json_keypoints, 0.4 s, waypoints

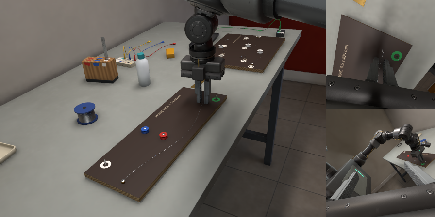R 344 -265 1177, 12 99 -7, 91 -14 -40, 110. L 604 87 846, 0 0 -100, -94 -35 0, 12. Base. Camera 165 664 1253, 62 -59 -51, -72 -68 -9
{"right": {"points": [330.1, -383.4, 1185.3, 285.2, -255.8, 1202.9, 403.1, -273.4, 1151.0]}, "left": {"points": [603.6, 87.3, 965.9, 589.1, 82.0, 845.9, 618.8, 93.0, 846.0]}, "base": [0.0, 0.0, 0.000]}

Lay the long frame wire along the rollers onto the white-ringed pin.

{"right": {"points": [330.6, -383.5, 1185.2, 285.7, -255.8, 1202.8, 403.6, -273.4, 1150.9]}, "left": {"points": [603.5, 87.2, 965.8, 590.6, 82.4, 845.7, 617.6, 92.3, 845.9]}, "base": [0.1, 0.0, 0.000]}
